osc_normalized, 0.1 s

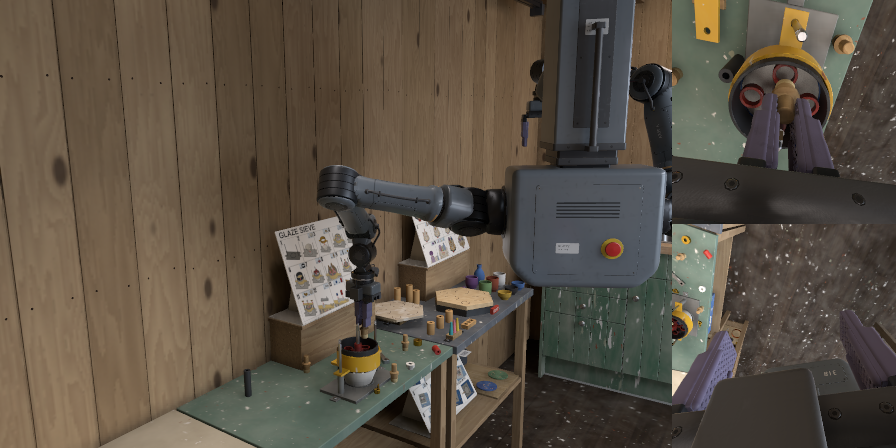R 392 5 693, 0 0 -100, 0 -100 0, 94. L 186 533 185, 0 0 -100, -48 -88 0, 14. Base. Camera -1390 366 774, 97 15 -18, 15 -99 -2

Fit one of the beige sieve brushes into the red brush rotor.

[0.000, 0.000, 0.000, 0.000, 0.000, 0.000, -1.00, 0.000, 0.000, 0.000, 0.000, 0.000, 0.000, 1.00, 0.000, 0.000, 0.000]
